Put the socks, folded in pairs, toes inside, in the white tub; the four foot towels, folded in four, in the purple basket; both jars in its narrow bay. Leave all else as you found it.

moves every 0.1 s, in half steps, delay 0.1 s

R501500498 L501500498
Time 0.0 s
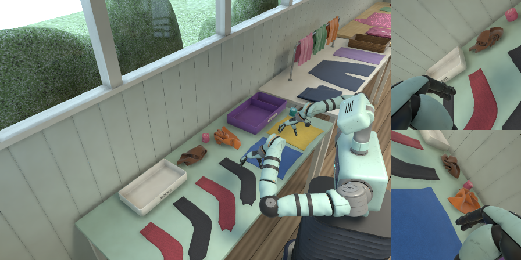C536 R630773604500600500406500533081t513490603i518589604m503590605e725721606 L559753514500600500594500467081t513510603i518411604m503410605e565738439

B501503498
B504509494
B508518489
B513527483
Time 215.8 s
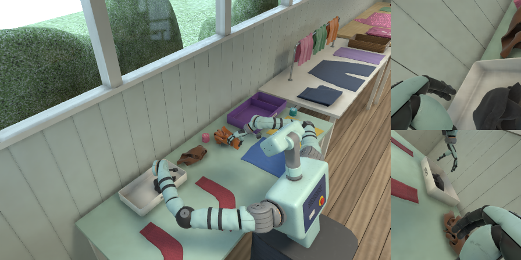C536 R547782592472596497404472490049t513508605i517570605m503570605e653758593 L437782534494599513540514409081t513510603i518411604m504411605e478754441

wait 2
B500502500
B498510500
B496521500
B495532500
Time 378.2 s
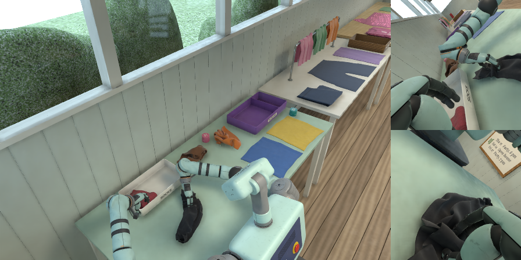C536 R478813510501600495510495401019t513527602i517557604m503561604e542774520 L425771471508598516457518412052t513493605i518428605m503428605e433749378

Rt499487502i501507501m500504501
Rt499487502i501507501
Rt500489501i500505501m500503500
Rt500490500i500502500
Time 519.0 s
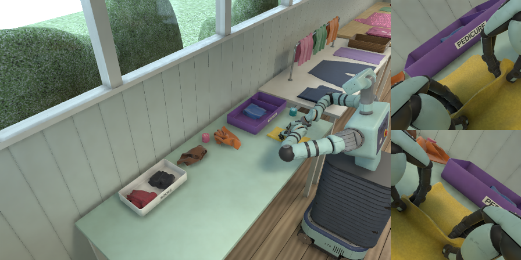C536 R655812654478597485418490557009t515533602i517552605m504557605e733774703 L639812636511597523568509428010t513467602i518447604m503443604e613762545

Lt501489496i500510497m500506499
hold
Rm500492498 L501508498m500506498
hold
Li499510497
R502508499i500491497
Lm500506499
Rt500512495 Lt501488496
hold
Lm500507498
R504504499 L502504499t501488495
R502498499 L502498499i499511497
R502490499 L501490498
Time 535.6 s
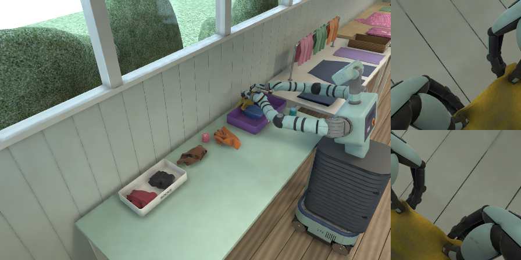C536 R599780747441580512432443547005t516534603i518552605m503552605e715765724 L583780729479580557557557441006t514466603i517448605m504446605e621760617

R525514477497500495500 L527514476495502495500
R525512479497500495500 L525512477495500495500
R517506485497500497500 L517508485
hold
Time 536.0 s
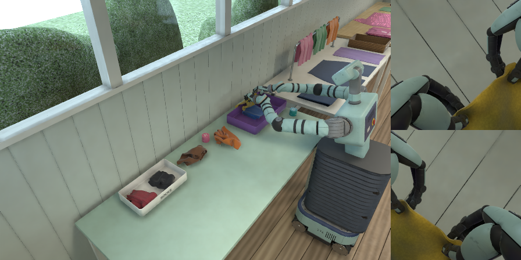C536 R605784742444583509430447548005t516534603i518551605m503551605e720768726 L589784724483583553559552438006t514466603i517449605m504446605e618762612

hold
R502500499
hold
hold
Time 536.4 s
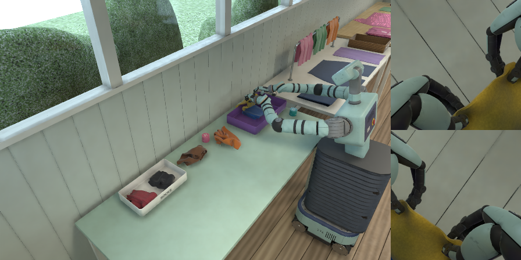C536 R606784741445583508429448548005t516534603i518551605m503551605e720769726 L589784723483583553559552438006t514466603i517449605m504446605e618763611

hold
L500498500
hold
hold
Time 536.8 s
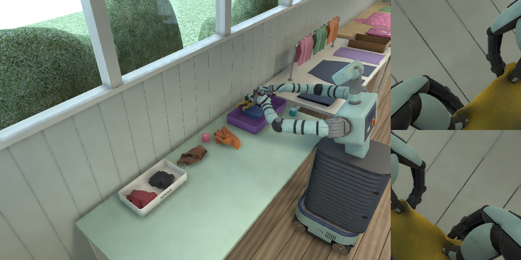C536 R606784741445583508429448548005t516534603i518551605m503551605e720769726 L589784723483583553559552438006t514466603i517449605m504446605e618763612

hold
hold
R512502489497500495500 L513504488497500497500
R523506477494500491500 L523506477494500493500
R526506474494500491500 L526504474492500492500e489492482
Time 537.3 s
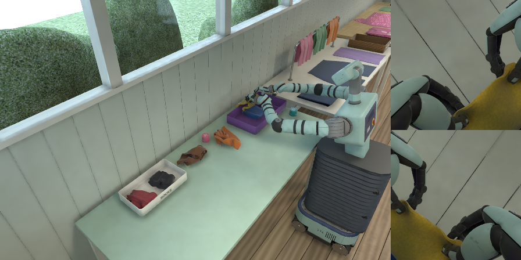C536 R607785740447584507428451549005t516534603i518551605m503551605e721769727 L591785722485584552560550437006t514466603i517449605m504446605e618763611

R524506475496500491500 L526504474492500492500t501487495e490490484
R525506477496500491500 L525506477492500494500
R524506479494500491500 L522508480492500494500
R522508480494500491500 L522508480492500492500m500507497
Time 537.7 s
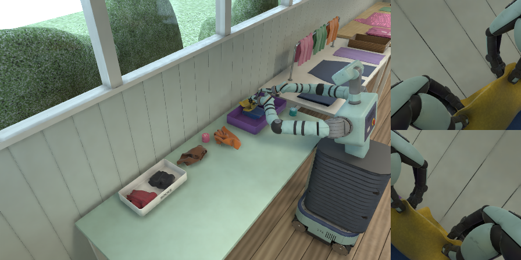C536 R613786734452588503425458551005t516534603i518551605m503551605e724770729 L597786717489588547562543434006t514466603i517449605m504446605e616762607

R522508480494500491500 L522508480492500494500
R520508482494500493500 L522508480494500493500
R520508482494500493500t499515494 L520508482494500493500
R520510482496500491500e508494506 L518510483492502494500
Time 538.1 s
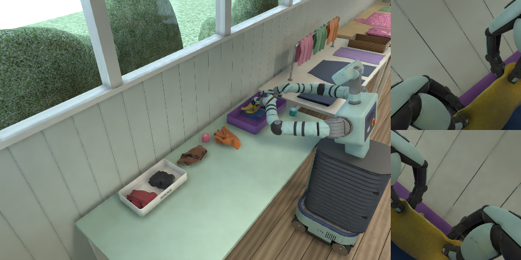C536 R617788730458591499423464553005t516533603i518551605m503551605e726770730 L601788712494590542565536433006t514467603i517449605m504447605e615762604

R518510483496500491500 L518510483492502494500m500506498
R516510483496498493500m500494498 L518510483494500493500
R517510485494498493500 L517510485494500493500
L510504491t501486494
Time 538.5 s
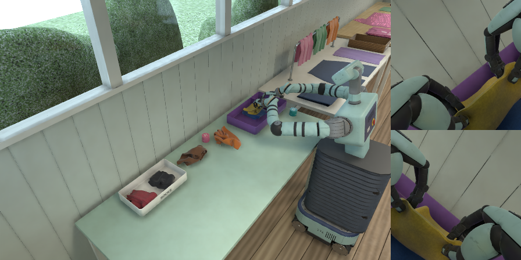C536 R621790727462593497421470554005t516533604i518551605m503551605e728770731 L605791709498593538566530431006t514467603i517449605m504447605e614762602

Ri499488496
R501500498 L501500498
hold
Rt499516493
R504500499 L501500498498500501500
R509504494499500496500 L509504494495500497500
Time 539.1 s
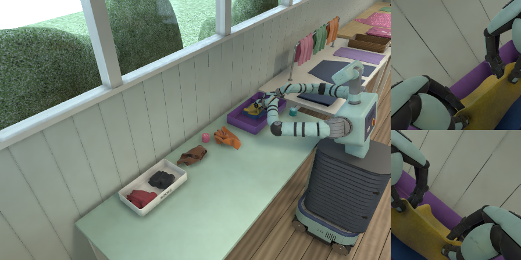C536 R622791726464593495420472554004t515533604i518550605m503550605e728770731 L606791708499593536566528430006t514467603i517449605m504447605e614762602

R515508488496500493500 L515508488495500495500
R519510485494500491500 L517510485494500493500
R517512485494502493500 L517512485494500493500
R513512488496500493500t500517493 L515512486495500495500
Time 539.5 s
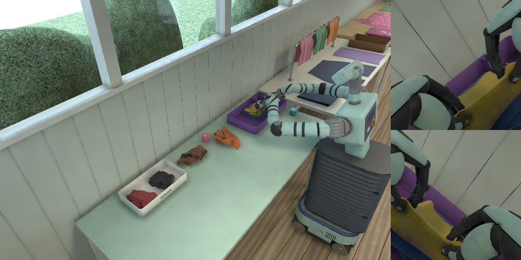C536 R624793724467594493420476554004t515533604i518550605m503550605e729770731 L608793707502594533567524429006t514467603i517449605m504447605e614762601

R513512488496500493500 L513512488492500494500
R512512491496500493500 L512514491492500494500e500496500
R510514491496500493500 L510514491495500495500e500496500
R510516491496500493500 L510514491495500495500
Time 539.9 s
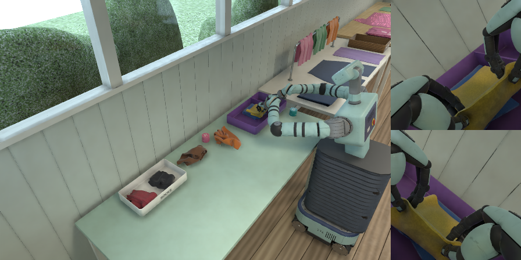C536 R627796721473596489418483555004t515532604i518549605m503550605e730770731 L611796704507596528568516428006t514467603i517450604m504447605e613762600

R510516491495500495500 L510516491495500495500
R509516494495500495500 L508516492495500495500
R509516494497500495500 L509516494495500495500
R507518494497500495500 L507518494497500495500
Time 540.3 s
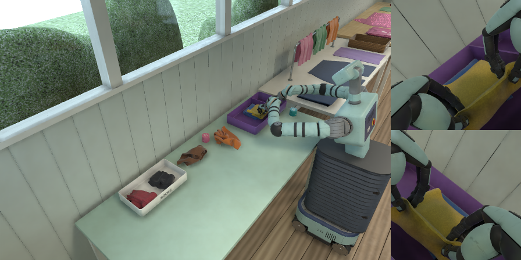C536 R629799720477596486418489556004t515532604i518549605m503550605e730771731 L613800702510596524568511428006t514467603i517450604m504447605e613762600

R505516495497500495500 L505518495497500497500
R503510497499500496500 L503510495498500499500
Rm501495498
hold
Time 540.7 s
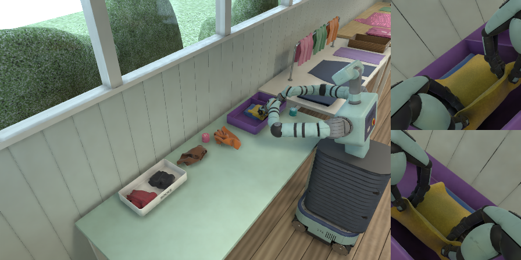C536 R630803719481597484418493556004t515532604i518549605m503550604e730772731 L614803701513597522569507428006t514467603i517450604m504447605e614764600

hold
R497484503 L497484503
R493466506501500502500 L493468506501500502500
R493460506503500503500 L491462506502500501500
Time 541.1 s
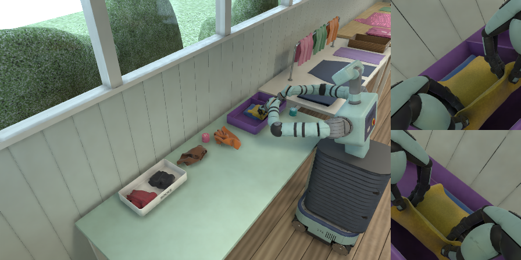C536 R630800719480597484418493556004t515532604i518549605m504550604e730771731 L614800702513597522569507428006t513467603i517450604m504447605e614763601

R493460506 L493458506502500501500
R495456505501500502500 L495456503503500503500
R497454505501500504500 L495456503
R497452503503500503500 L497454503502500501500
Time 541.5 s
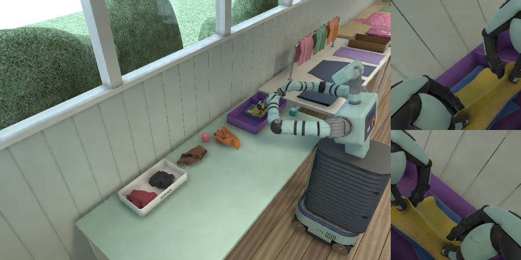C536 R628791721478597485418490556004t515532604i518549605m504550605e728767732 L612791703511597524568510428006t514467603i517450604m504447605e613758602

R499450502503500503500 L499448502503500503500
R499446502 L498446501503500503500
R498446501501500504500 L498446501503500503500
R500448500 L500448500
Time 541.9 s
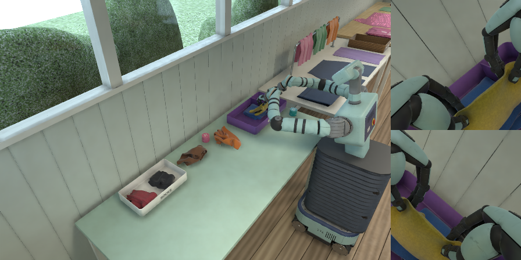C536 R627781722477596486418488556004t515532604i518549605m504550605e727761732 L611781704509596525568513428006t514467603i517450604m504447605e613753602

R502450499502500501500 L499448498
R505452497 L505452495
R510454491 L510454491
R517456485 L517456485e498468492
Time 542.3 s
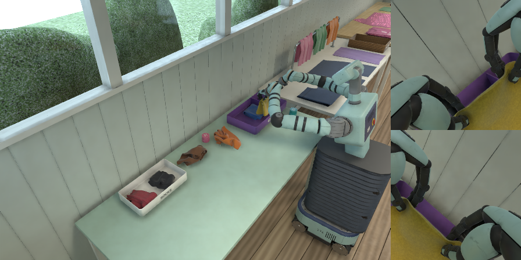C536 R627769721475596488418486556004t515532604i518549605m504550605e725755733 L611769704509596526568513428006t514467603i517450604m504447605e613747603

R524460481 L522460480
R527468476 L527468476
R527480476 L529478476
R530490473 L530490473
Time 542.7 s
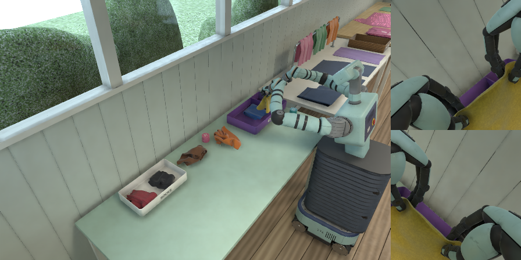C536 R632761717475596488418486556004t515532604i518549605m504550605e727750734 L616761699508596526568514428006t514467603i517450604m504447605e612741600

R536498470499500498500 L536498470
R540500465497500497500 L540502465498500499500
R544500462497500497500 L544502462497500497500
R544502462497500495500 L544502462497500497500
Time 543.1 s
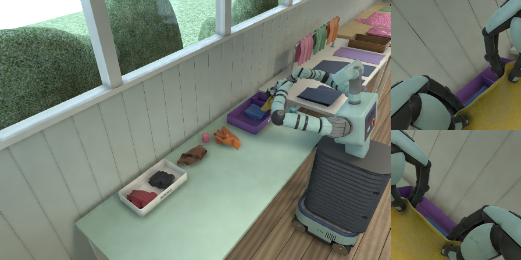C536 R640760710476596487418487556004t515532604i518549605m504550605e731748736 L624760693509596526568513428006t514467603i517450604m504447605e611739596

R542504464497500495500 L540502465495500497500
R534504471 L534502472495500495500
R525504479497500497500 L527504478
R519514485 L518516483
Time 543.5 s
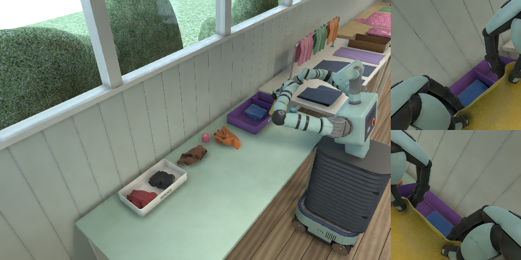C536 R648761703478596486418490556004t515532604i518549605m504550605e735746737 L632761686511597524569510428006t513467603i517450604m504447605e611736593

R512528489499498496500 L512528489498500499500
R508540492499498496500 L509540494497502497500
R507548494 L507548494
R505544497499500498500 L505544495
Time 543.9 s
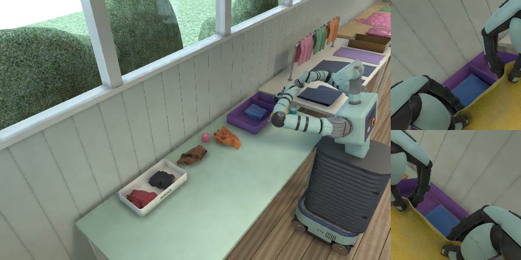C536 R651768701480597484418492556004t515532604i518549605m504550605e736748738 L635768684513597522568508428006t513467603i517450604m504447605e610738592

R504536499 L503534497
R495522505 L493522506
R483512513 L483514513
R471506524 L471506524
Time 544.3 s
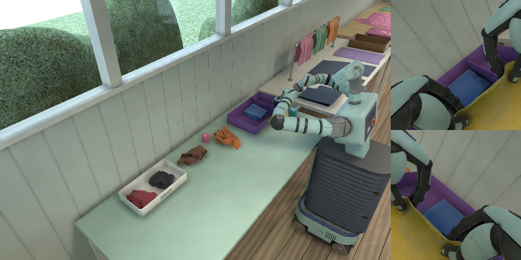C536 R650774702481597484417493556004t515532604i518549605m504550605e737753738 L634775684513597522568507427006t514467603i517450604m504447605e610743592

R463506532 L463504532
R462506535 L461506533
R465504532 L462506530
R470506527 L470506527
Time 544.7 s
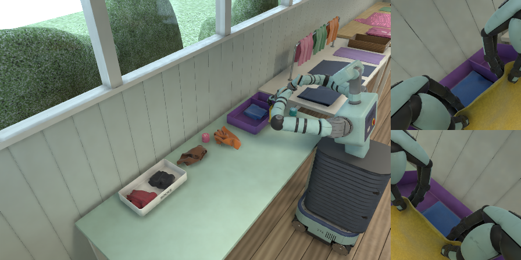C536 R642776709481597484417493556004t515532604i518549605m504550605e734755736 L626776691513597522568507427006t514467603i517450604m504447605e610746594

R475508521 L475506521
R478510520 L476508519
R478510520 L478510518500498500500
R480512518 L480512518
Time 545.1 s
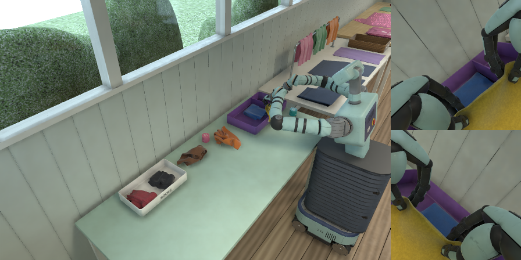C536 R636778714481597484417493556004t515532604i518549605m504550605e731757735 L620778696513597522568507427006t514467603i517450604m504447605e611748598

R481512515 L481512515
R483514515 L483514513
R487514512 L487514512
R493508506 L493508506
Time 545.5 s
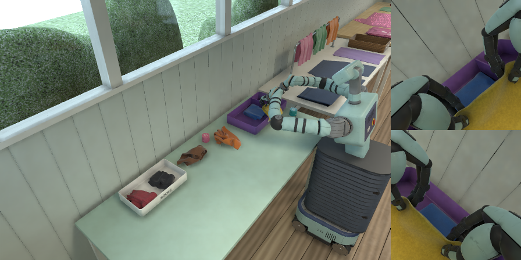C536 R631781718481597484417493556004t515532604i518549605m504550605e728759734 L615781700513597521569507428006t514467603i517450604m504447605e612750601

L498502501
hold
hold
hold
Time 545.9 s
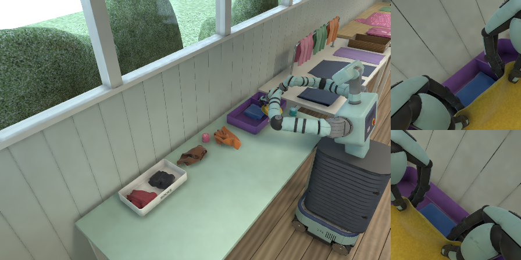C536 R630782719481597484417493556004t515532604i518549605m504550605e728760733 L614782701513597522569507428006t514467603i517450604m504447605e612751601

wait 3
R495508505 L495508505
R487516512 L487516512
R485518512 L485518512
R485518512 L485518512
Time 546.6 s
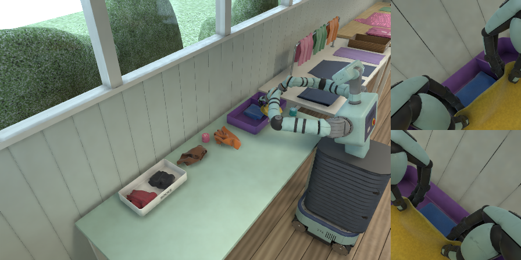C536 R629783720481597484417493556004t515532604i518549605m504550605e727761733 L613783702513597521569507428006t514467603i517450604m504447605e613752602

R485518512 L485518512
R485520514 L485520514
R485520514 L485520512
R485520514 L485520512
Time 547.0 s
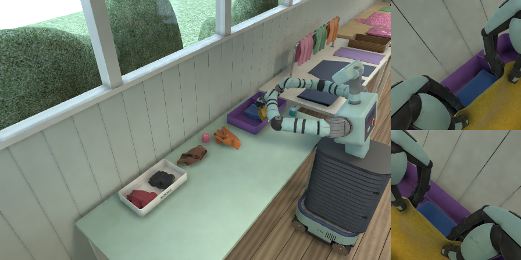C536 R625788723481597484417493556004t515532604i518549605m504550605e725763731 L609788706513597521569507428006t513467603i517450604m504447605e614755605

R485520514 L485520514
R485522512 L483522513
R485522514 L483522513
R483522515 L483522513
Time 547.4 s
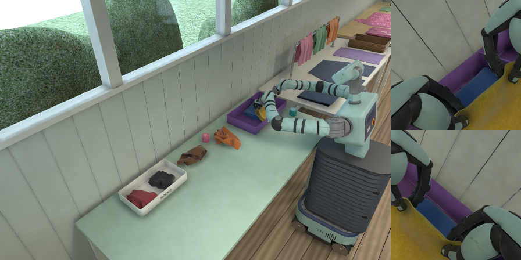C536 R621793727481597484417493556004t515532604i518549605m504550605e722764729 L605793709513597521569506428006t514467603i517450604m504447605e616757608

R483520515 L485520514
R485516514 L483516515
R485512514 L483512515
R483510515 L483510513
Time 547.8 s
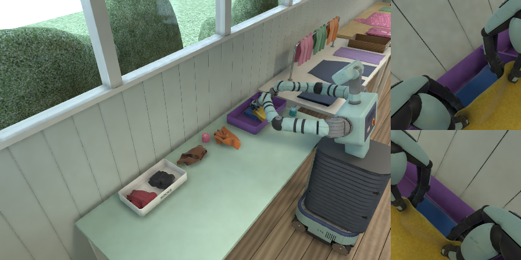C536 R617797730481597484417493556004t515532604i518549605m504550605e719766726 L601797713513597521569506428006t514467603i517450604m504447605e618759612

R481510515501502502500 L483508515502500501500
R481508515 L481506515503500503500
R483504515503500503500 L483506515
R485502514 L485504512
